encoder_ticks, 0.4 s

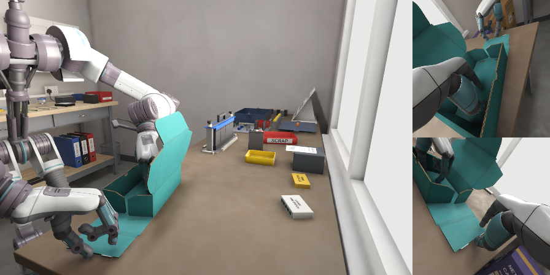R joints 67 48 -53 92 86 -42 -32, 774 -170 28, 16 23 -96, 55 79 28, 15, tips 21 33 153, 23 83 155, 9 54 93. L joints 67 46 -61 117 41 -64 32, 643 84 23, 1 -1 -100, -84 54 -1, 22, tips 21 -28 153, 22 -87 155, 8 -54 93. Torso joints 472. Base. Camera 1187 -388 364, -53 81 -26, 83 55 0
2814,2593,1446,3100,3026,1572,1683,15,21,33,153,23,83,155,9,54,93,2812,2575,1354,3382,2512,1321,2407,22,21,-28,153,22,-87,155,8,-54,93,472,0,0,2048

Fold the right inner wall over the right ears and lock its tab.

2813,2585,1439,3113,2997,1577,1714,16,22,32,154,23,84,154,9,54,93,2807,2571,1347,3370,2509,1324,2403,35,22,-22,155,21,-98,156,8,-55,92,470,0,0,2048
